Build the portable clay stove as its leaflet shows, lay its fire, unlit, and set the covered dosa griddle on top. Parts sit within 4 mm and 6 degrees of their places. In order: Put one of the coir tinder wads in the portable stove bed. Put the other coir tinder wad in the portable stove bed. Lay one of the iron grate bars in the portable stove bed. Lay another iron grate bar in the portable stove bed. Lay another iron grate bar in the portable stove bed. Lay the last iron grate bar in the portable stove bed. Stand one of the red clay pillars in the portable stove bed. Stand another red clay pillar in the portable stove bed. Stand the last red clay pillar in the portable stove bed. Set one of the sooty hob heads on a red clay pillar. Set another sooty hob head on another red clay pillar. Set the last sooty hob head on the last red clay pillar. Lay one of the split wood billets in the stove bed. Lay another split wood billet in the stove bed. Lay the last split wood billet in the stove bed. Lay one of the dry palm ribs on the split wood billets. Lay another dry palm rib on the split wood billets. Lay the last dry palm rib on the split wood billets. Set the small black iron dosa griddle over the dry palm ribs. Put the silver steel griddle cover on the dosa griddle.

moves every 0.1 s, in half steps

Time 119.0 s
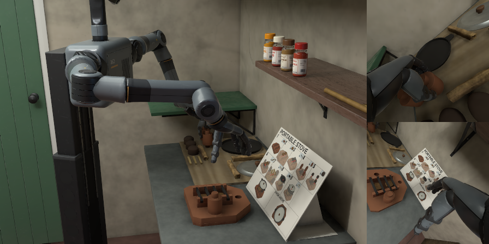C517 R531629570500600500580500560096t517487622i529606623m506607625r482607621e425568557 L523689783500600500401500485046t516485624i526423625m506423624r487460560e460565802

hold
L500488500r500499498
L499470498
L502452482500502500500
L506442451500504500500r500499499
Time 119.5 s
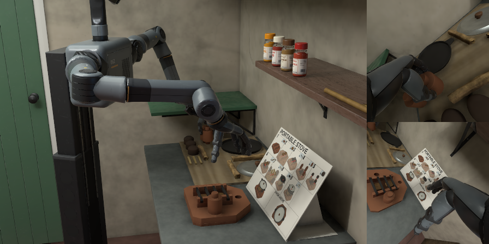C517 R531629570500600500580500560096t517487622i529606623m506607625r482607621e425568557 L524682780500600500401500486046t516485623i526423625m506423625r487459558e459560802

L511448421500506500500
L513468406500508500500
L514482396500510500500
L515486395500512500500e526528493
L515488395500512500500e533534488
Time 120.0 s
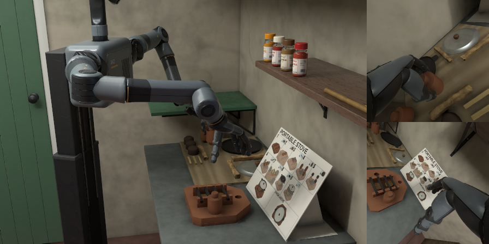C517 R531629570500600500580500560096t517487622i529606623m506607625r482607621e425568557 L528675754500600500400500495046t516485623i526423625m506423625r487458557e463561801

L516488392500514500500
L512488394500514500500
L514486393499514498500
L514488393499514498500
L514488393500514500500
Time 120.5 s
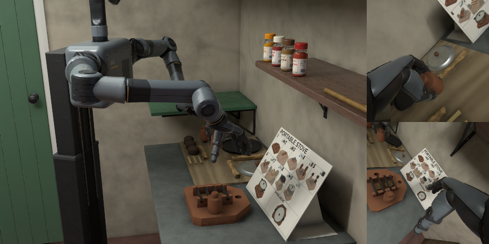C517 R530629570500600500580500560096t517487622i529606623m506607625r482607621e425568557 L532673725500600500400500509046t516485623i526423625m506423625r487458557e473574796

L515488395500514500500e550542460
L515488395500514500500
L515486395499516498500
L512486394499516498500t504470493r500499499
L515486395500514500500
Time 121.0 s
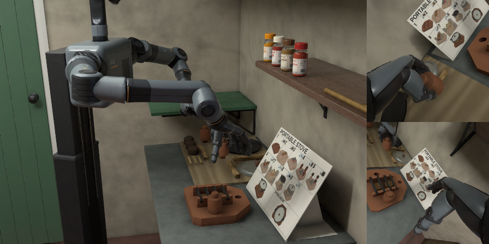C517 R531629570500600500580500560096t517487622i529606623m506607625r482607621e425568557 L536670696500600500403500523046t516485623i526423625m506423625r486457557e486586784

L514488393500514500500e549528432
L515488395499514498500e547520429
L514486396499514498500
L512486394500514500500
L514486396500512500500
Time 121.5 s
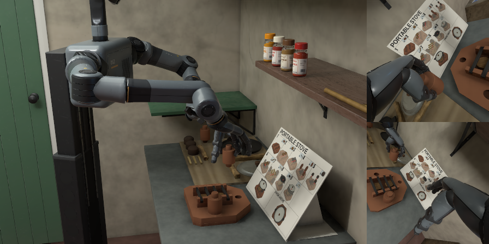C517 R531629570500600500580500560096t517487622i529606623m506607625r482607621e425568557 L541668667500600501406500535046t517485624i526423625m506423625r486457556e498593764

L515488395497512499500
L514492396497512499500e524508413
L512498397499512498500e519506409
L512506401499510498500e511510407
L511518414499508498500
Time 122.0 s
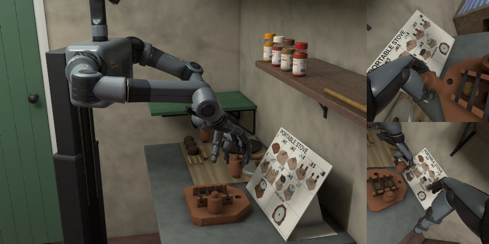C517 R531629570500600500580500560096t517487622i529606623m506607625r482607621e425568557 L545668641500600500410500544046t517485624i526423625m506423625r486457556e504596739

L509532432499506498500
L505540456
L503542479
L503538493
L500528500
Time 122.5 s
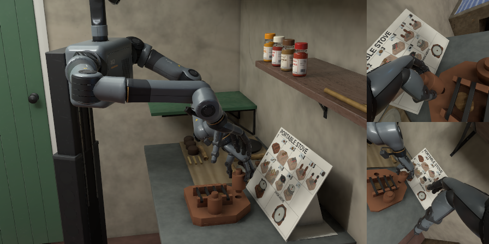C517 R531629570500600500580500560096t517487622i529606623m506607625r482607621e425568557 L547678630501600500411500547046t517485624i526423625m506423625r486457556e501602725

L499516503500502500500
hold
hold
hold
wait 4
L498500501
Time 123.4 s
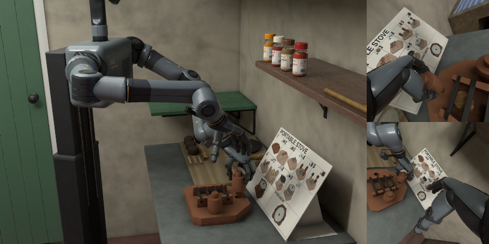C517 R531629570500600500580500560096t517487622i529606623m506607625r482607621e425568557 L547680630500600500412500547046t517485624i526423625m506423625r486457556e501603725

L498506501500498500500
L498508501
L499508503502500499500
L499510503
L498510501
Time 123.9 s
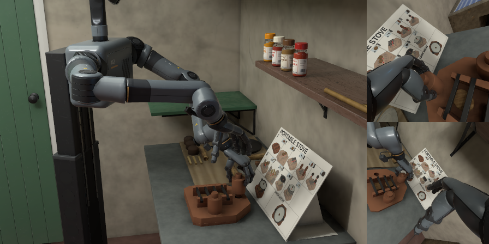C517 R531629570500600500580500560096t517487622i529606623m506607625r482607621e425568557 L546683631501600501412500547046t517485624i526423625m506423625r486457556e500604724

L499508498
L499506498
L498506501
L499508503e501498497
L500508500
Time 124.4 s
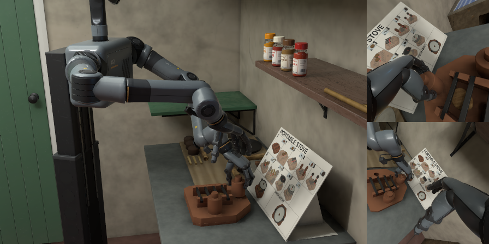C517 R531629570500600500580500560096t517487622i529606623m506607625r482607621e425568557 L546686631501600501412500547046t517485624i526423625m506423625r486457556e499605723

L500508500
L500508500
L500508500
L497506499
L498506501
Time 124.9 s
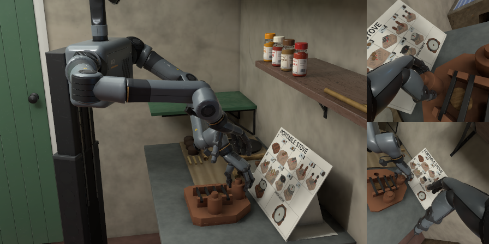C517 R531629570500600500580500560096t517487622i529606623m506607625r482607621e425568557 L546688630501600501412500547046t517485624i526423625m506423625r486457556e498606722

hold
hold
hold
hold
Le484524505
Le468546506
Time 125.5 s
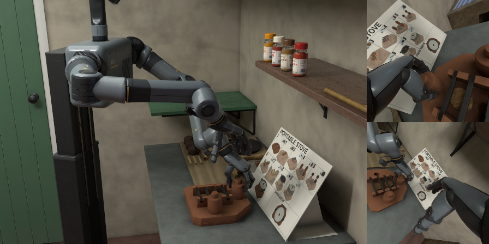C517 R530629570500600500580500560096t517487622i529606623m506607625r482607621e425568557 L546688630501600501412500547046t517485624i526423625m506423624r486457556e497608722

Le459552503
L498502501e457550497
Le455546493
L499504503e452544488
Le451540484
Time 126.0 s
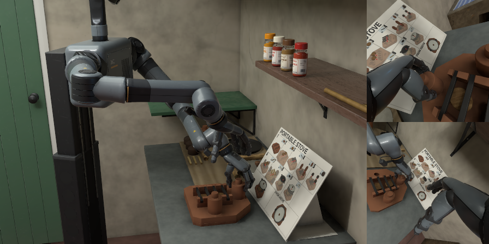C517 R530629570500600500580500560096t517487622i529606623m506607625r482607621e425568557 L546688630501600500412500547046t517485624i526422625m506423624r486457556e485621721

Le451536479
L498506504t502476495i499512498m500512496e451530477
Lt501491499i500505500m500505499e467518483
Lt500501500i500499500m500499500
Lt500501500i500499500
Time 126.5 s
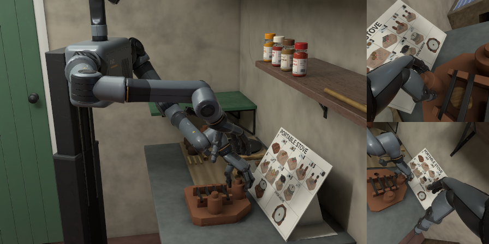C517 R530629570500600500580500560096t517487622i529606623m506607625r482607621e425568557 L546688630501600501412501547049t517487623i527420625m506421625r486457556e476627717

Lt500502500i500499500m500499500
Lt500502500i500499500m500498500
Lt500506500i500496500m500495500r500500501
Lt500505500i501494500m500494500r500501505
Lt500503500i500496500m500496500r500503506
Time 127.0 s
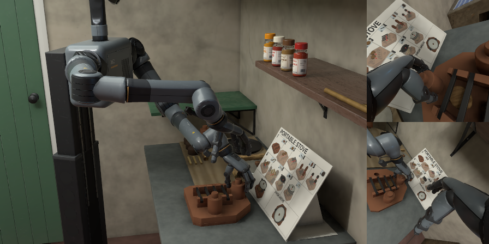C517 R530629570500600500580500560096t517487622i529606623m506607625r482607621e425568557 L546689631501600501412501547060t517492624i527415625m506416625r487458559e476627717

Lt499500500i500499500m500499500r500502507
Lt500499500i500501500r500501505
Lr500500504
hold
hold
L500498500
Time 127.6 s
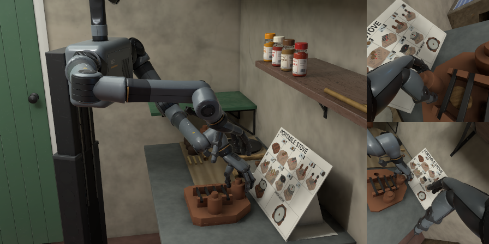C517 R530629570500600500580500560096t517487622i529606623m506607625r482607621e425568557 L546689631501600501412501547059t517491623i527415625m506416625r487460566e476627717

L500482500e510496508
L501462502e514496515
L500438507e511498521
L498424518501498502500e509502528
L492442553501496502500e498512552
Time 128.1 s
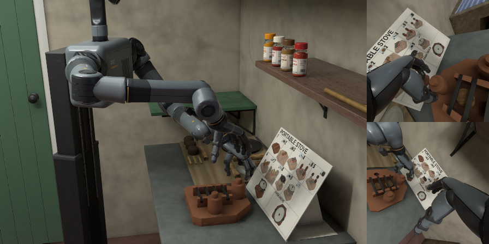C517 R530630570500600500580500560096t517487622i529606623m506607625r482607621e425568557 L546675633501600501411501546059t517491623i527415625m506416625r487460567e478627722

L487476587500494500500e481522577
L485496605500492500500e469522589
L485502610501490502500
L485504610501490502500
L484504608501488502500
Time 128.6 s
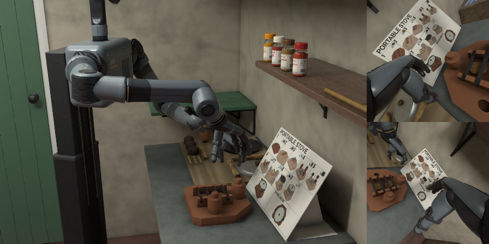C517 R531629570500600500580500560096t517487622i529606623m506607625r482607621e425568557 L542673659501600500408501540059t517491623i527415625m506416625r487460567e470632744

L485502605500488500500
L486502607500488500500
L484504608501488502500e457490578
L484504608501488502500
L486502607501488502500
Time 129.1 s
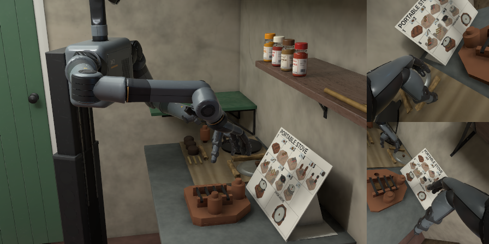C517 R530629570500600500580500560096t517487622i529606623m506607625r482607621e425568557 L537674691500600500404500528059t517491623i527415625m506416625r487460567e457631765

L485502605500488500500
L485502605502486499500
L484502608503486501500
L484502608501486502500
L485502605500486500500e449462554
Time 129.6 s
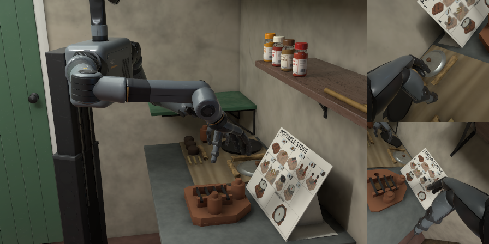C517 R530629570500600500580500560096t517487622i529606623m506607625r482607621e425568557 L533674720500600500401500515059t517491623i527415625m506416625r487460567e442624782

L486500607500486500500
L486502607500488500500
L485502605500488500500
L485502605503486501500
L485502605503486501500
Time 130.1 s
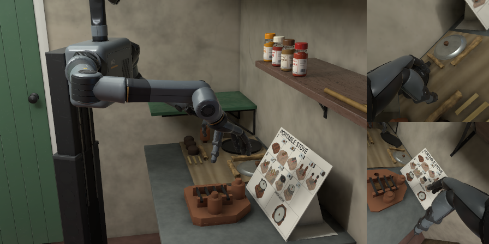C517 R530629570500600500580500560096t517487622i529606623m506607625r482607621e425568557 L529675749500600500400500503059t517491623i527415625m506416625r487460567e428613793

L485502605500488500500
L483502606500488500500
L483500606500488500500e468454521
L485500605500490500500
L486500607502490499500
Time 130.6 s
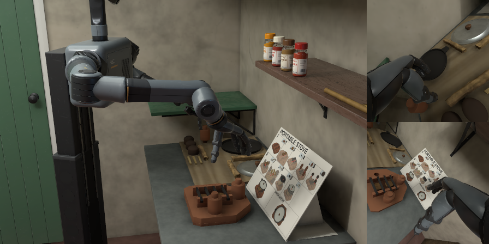C517 R530629570500600500580500560096t517487622i529606623m506607625r482607621e425568557 L525675775500600499400500494059t517491623i527415625m506416625r487460567e417601799

L485502605502490499500
L486502600501492502500
L488508584501494502500
L491514568500494500500
L493522540
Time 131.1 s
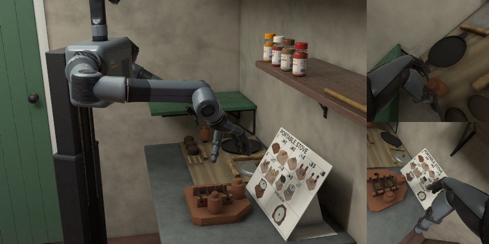C517 R530629570500600500580500560096t517487622i529606623m506607625r482607621e425568557 L521677800500600500401500486059t517491623i527415625m506416625r487460567e415593801

L498524516
L501516502
L499506498
hold
hold
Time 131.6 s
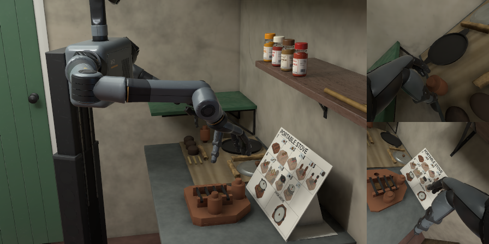C517 R530629570500600500580500560096t517487622i529606623m506607625r482607621e425568557 L521680802500600500401500486059t517491623i527415625m506416625r487460567e415595801

hold
L500502500t500503500i500497500m500497500
L502504499
L502508496
L504510495
L502516496
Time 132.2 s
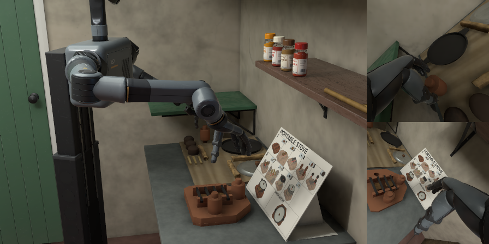C517 R530629570500600500580500560096t517487622i529606623m506607625r482607621e425568557 L521682801500600500401500486065t517494624i527413625m506413624r487460567e416596800

L500524500
L500526500
L501522497
L499518498
L500512500
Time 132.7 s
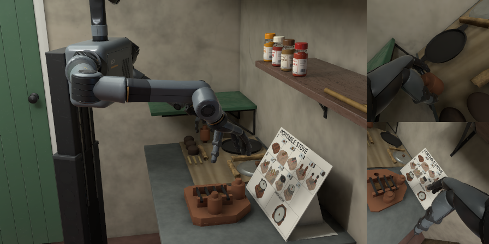C517 R530629570500600500580500560096t517487622i529606623m506607625r482607621e425568557 L521688801500600500401500486065t517494624i527413625m506413624r487460567e417601799

L498508501
L498504501
L500502500
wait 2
Lt500497500i500503500m500503500
Lt500494500i500505500m500505500
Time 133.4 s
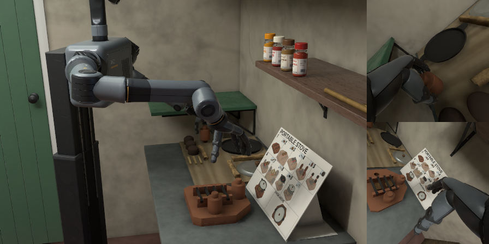C517 R530629570500600500580500560096t517487622i529606623m506607625r482607621e425568557 L521689801500600500401500486064t517493624i527413625m506413625r487460567e417601798

Lm500505500
Lt500495500i500505500m500505500
Lt500496500i500505500m500505500
Lt500496500i500505500m500505500
Lt500496500i500505500m500499500
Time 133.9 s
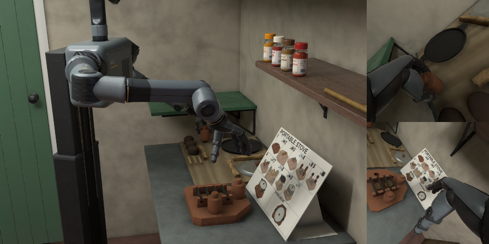C517 R530629570500600500580500560096t517487622i529606623m506607625r482607621e425568557 L521689801500600500401500486050t517487624i527420625m506420625r487460567e417601798

Lt500495500i500502500m500502500
Lt501484498i500507499m500508498r500500498
Lt502474495i499513498m500514497r500500497
Lt502472494i499514498m500514496r500500497
Lt502471493i499516497m500516496r500500497
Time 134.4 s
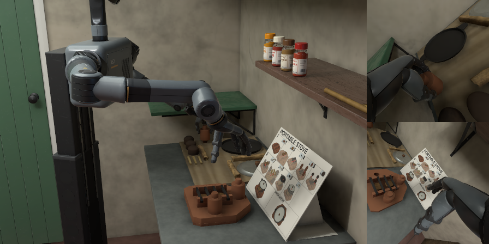C517 R530629570500600500580500560096t517487622i529606623m506607625r482607621e425568557 L521689801500600500401500486046t517484623i526422625m506421624r487459564e417601798

Lr500500497
Lt503471493r500500497
Lr500500497
L500496500
L500478500r500499497
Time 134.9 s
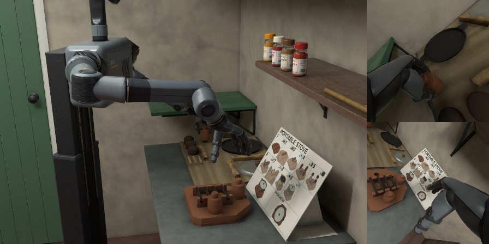C517 R531629570500600500580500560096t517487622i529606623m506607625r482607621e425568557 L521689801500600500401500486046t516484624i526422625m506422625r487459559e417601798

L501456494502502499500
L499438472
L497428444500504500500r500499499e484464513
L494442418500506500500
L494464399500508500500
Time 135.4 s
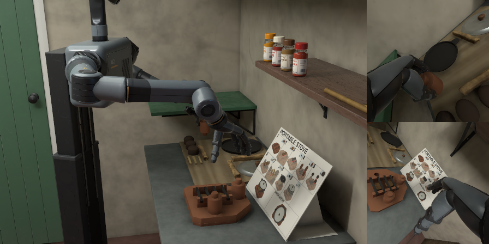C517 R530629570500600500580500560096t517487622i529606623m506607625r482607621e425568557 L520674787500600501401500490046t516484624i526422625m506422625r486458557e413595800

L495482393498510501500
L498490390498510501500
L495498389500510500500
L493500390500512500500
L493502390498512501500e523536485
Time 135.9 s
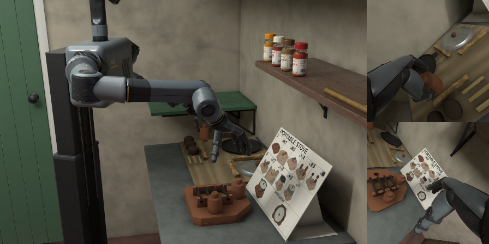C517 R531629570500600500580500560096t517487622i529606623m506607625r482607621e425568557 L519673757500600501400500500046t516484624i526422625m506422625r486458557e415605796

L495500389498512501500e530538483
L495500389500514500500e532542477
L494500387499514498500e535544473
L493502390497512499500
L493502390498512501500
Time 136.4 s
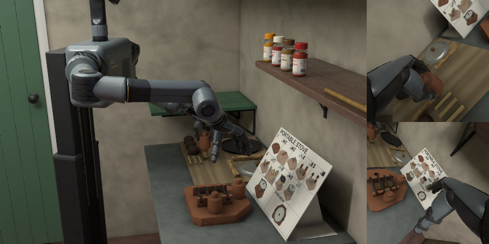C517 R531629570500600500580500560096t517487622i529606623m506607625r482607621e425568557 L518673727500600500401500511046t516484624i526422625m506422625r486458557e424617789

L495500389498514501500
L495500389500514500500
L493500390500514500500
L495500389498514501500
L495500389498512501500e547536441
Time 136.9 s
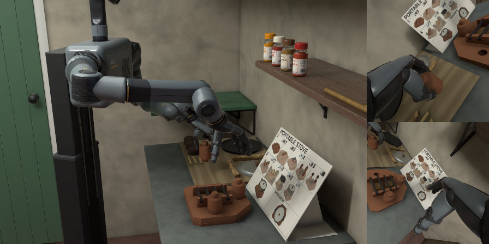C517 R531629570500600500580500560096t517487622i529606623m506607625r482607621e425568557 L517674696500600500403500524046t516484624i526422625m506422625r486458557e436630775

L494500387497512499500e547532436
L493500390499512498500e544530431
L494500392500510500500e540526426
L494500395498510501500e539520425
L493500397498510501500e536514427
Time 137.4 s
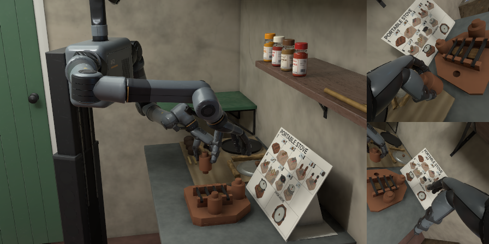C517 R531629570500600500580500560096t517487622i529606623m506607625r482607621e425568557 L515674669500600500405500533046t516484624i526422625m506422625r486458557e448637755

L493500409500508500500e530510433
L495502422499506498500e523506440
L495512441e515504457
L497520462498502501500
L500520481
